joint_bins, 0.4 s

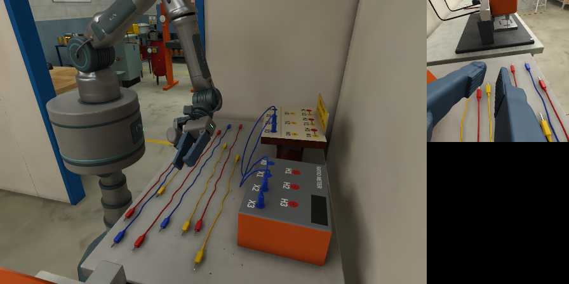R joints 25 50 114 -90 65 5, 398 -422 154, -28 -87 -41, -83 43 -35, 20. Torso joints 310. Base. Camera 503 -1032 532, -2 89 -46, 100 1 -2

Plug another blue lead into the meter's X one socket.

154 162 123 77 135 98 55 128 128 128 128
